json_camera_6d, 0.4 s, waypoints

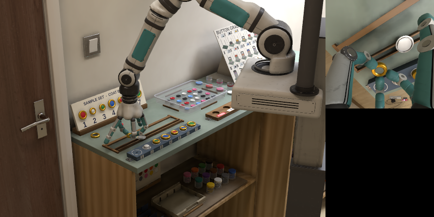R -127 108 2024, 0 91 40, 80 25 -55, 25, tips 0 -21 132, 99 -32 140, 12 16 132, -12 17 132, -103 -34 138. Base. Camera 955, -1 -92 -40
{"arm": {"position": [-0.127, 0.108, 2.024], "rotation": [0.605, -0.320, 0.729, 0.796, 0.247, -0.553], "gripper": 0.025, "thumb": [0.000, -0.021, 0.132], "index": [0.099, -0.032, 0.140], "middle": [0.012, 0.016, 0.132], "ring": [-0.012, 0.017, 0.132], "little": [-0.103, -0.034, 0.138]}, "base": [0.000, 0.000, 0.000]}

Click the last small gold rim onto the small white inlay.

{"arm": {"position": [-0.064, 0.133, 1.987], "rotation": [0.545, -0.343, 0.765, 0.838, 0.212, -0.502], "gripper": 0.010, "thumb": [0.000, -0.018, 0.131], "index": [0.097, -0.032, 0.141], "middle": [0.011, 0.015, 0.131], "ring": [-0.012, 0.015, 0.131], "little": [-0.098, -0.032, 0.140]}, "base": [0.000, 0.000, 0.000]}
